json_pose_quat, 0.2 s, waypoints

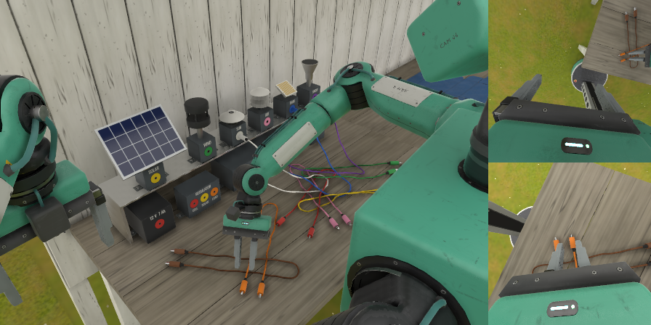R 468 23 80, -27 43 -86, 86 51 -1, 24. L 413 390 453, 0 0 -100, 0 -100 0, 110. Base. Camera 18 453 814, 58 -58 -57, -73 -68 -5
{"right": {"position": [0.468, 0.023, 0.080], "rotation": [0.229, -0.479, -0.838, -0.124], "gripper": 0.024}, "left": {"position": [0.413, 0.390, 0.453], "rotation": [0.002, -1.000, 0.000, -0.002], "gripper": 0.110}, "base": [0.000, 0.000, 0.000]}

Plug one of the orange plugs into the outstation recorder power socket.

{"right": {"position": [0.465, 0.027, 0.064], "rotation": [0.229, -0.470, -0.843, -0.125]}, "left": {"position": [0.413, 0.391, 0.453], "rotation": [0.000, -1.000, -0.001, 0.001]}, "base": [0.000, 0.000, 0.001]}
